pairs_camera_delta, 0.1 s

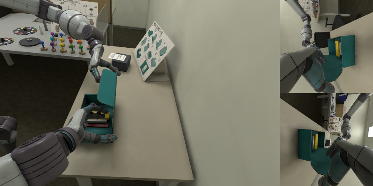R -120 117 553, 67 18 72, -48 -64 61, 88, tips 21 4 153, 29 112 155, 6 112 154. L -137 -72 756, 72 67 18, 37 -59 72, 89, tips 22 -4 153, 29 -113 155, 6 -113 155. Base. Camera 1384, 11 -73 -67

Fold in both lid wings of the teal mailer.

R: position x=+6 y=-10 z=+10 rotation rx=+0.4 ry=-2.2 rz=-2.7 grip=-14 thumb thumb_x=+0 thumb_y=+8 thumb_z=+0 index index_x=+0 index_y=-8 index_z=+0 middle middle_x=+0 middle_y=-8 middle_z=+0 | L: position x=+4 y=+10 z=-10 rotation rx=-0.4 ry=+2.6 rz=+2.3 grip=-6 thumb thumb_x=+0 thumb_y=-4 thumb_z=+0 index index_x=+0 index_y=+3 index_z=+0 middle middle_x=+0 middle_y=+5 middle_z=+0 | base forward=+0 left=+0 turn_left=+0.0
